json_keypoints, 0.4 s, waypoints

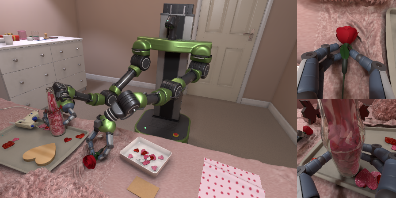R 817 -356 657, 89 33 -32, 34 -94 -1, 57, tips 0 -37 136, 12 36 137, -12 37 137. L 889 -104 625, 62 -2 -79, -2 -100 0, 18, tips 0 15 144, 12 -25 146, -12 -16 146. Camera 1303 211 1099, -87 -25 -42, -30 95 5
{"right": {"points": [710.4, -395.5, 695.7, 803.9, -320.4, 657.1, 830.1, -392.3, 656.7], "thumb": [0.0, -37.3, 136.2], "index": [11.5, 36.1, 137.4], "middle": [-11.5, 36.6, 137.5]}, "left": {"points": [814.9, -102.1, 719.7, 888.4, -123.2, 625.2, 889.3, -85.1, 625.2], "thumb": [0.0, 15.0, 143.8], "index": [11.5, -24.7, 146.0], "middle": [-11.5, -15.9, 145.8]}}

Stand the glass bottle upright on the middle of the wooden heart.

{"right": {"points": [710.5, -395.7, 695.9, 806.5, -327.6, 657.2, 827.6, -385.6, 656.9], "thumb": [0.0, -28.0, 134.4], "index": [11.5, 28.6, 135.6], "middle": [-11.5, 29.0, 135.9]}, "left": {"points": [808.3, -100.7, 737.5, 885.9, -115.5, 646.5, 886.7, -94.2, 646.3], "thumb": [0.0, 7.0, 140.8], "index": [11.5, -16.2, 144.0], "middle": [-11.5, -8.3, 143.3]}}
